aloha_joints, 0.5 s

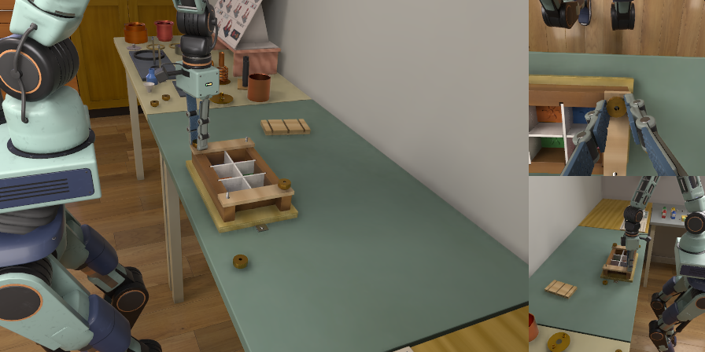R joints 27 25 53 135 -37 34 -142, 339 116 90, 0 0 -100, -29 96 0, 24. Torso joints 372. Base. Camera 98 -815 564, 36 78 -51, 92 -38 6
[0.467, 0.443, 0.923, 2.364, -0.650, 0.601, -2.472, 0.18, 0.372, 0.000, 0.000, 0.000]

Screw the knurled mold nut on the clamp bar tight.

[0.266, 0.361, 0.691, 2.365, -0.453, 0.539, -1.694, 0.00, 0.372, 0.000, 0.000, 0.000]
